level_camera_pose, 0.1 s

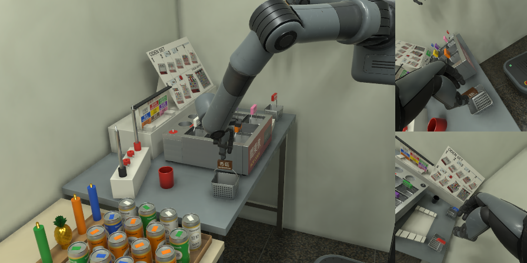R 324 327 1733, 1 100 1, -87 0 50, 27, tips 17 25 124, 25 68 124, 6 69 125, -13 40 66. L 62 576 1125, 0 100 0, -32 0 -95, 27, tips 16 -25 124, 25 -69 125, 6 -69 125, -13 -40 67. Base. Camera 741, -2 40 91, 100 5 0
R581582683501600501413500550027t500500500i500500500m500500500r500500500 L516644531500600500468500405027t500500500i500500500m500500500r500500500 B500500500

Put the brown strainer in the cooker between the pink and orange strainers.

Rm500501500 L515650532501600499468500405020t500496500i500504500m500505500r500500499
